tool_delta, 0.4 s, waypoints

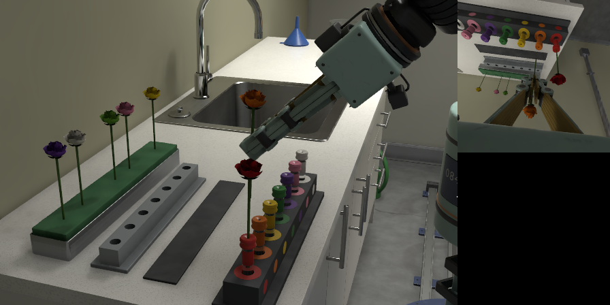R 43 324 833, -68 70 23, -33 0 -94, 2. Base. Camera 562, 0 38 93, 100 0 0

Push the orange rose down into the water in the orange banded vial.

R521505497500501500498 B500500500
